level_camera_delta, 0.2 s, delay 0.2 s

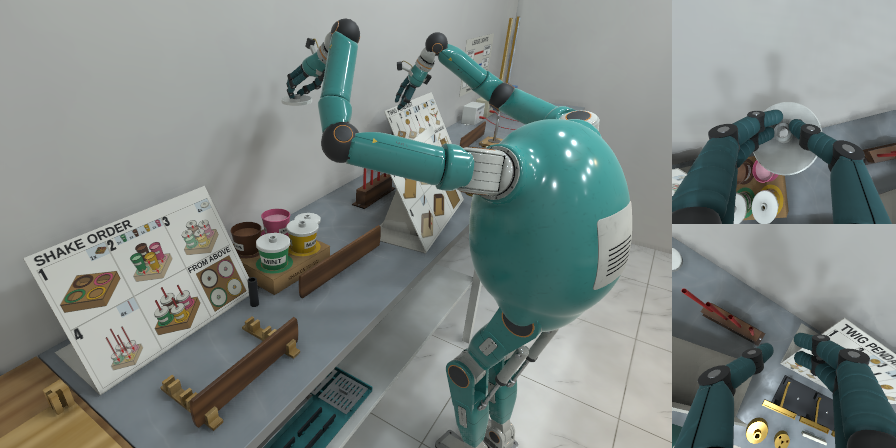R 233 389 1636, -40 87 27, 7 -26 96, 22, tips 0 -21 146, 12 19 146, -12 19 146. L -112 281 1316, -58 69 43, 75 24 62, 11, tips 0 14 145, 12 -9 145, -12 -18 147. Base. Camera 722, 0 48 88, 100 0 0

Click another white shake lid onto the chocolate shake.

R500500500500500500499i500499500m500499500 L501500500500500500489t500496498i500500500m500508497 B498517511
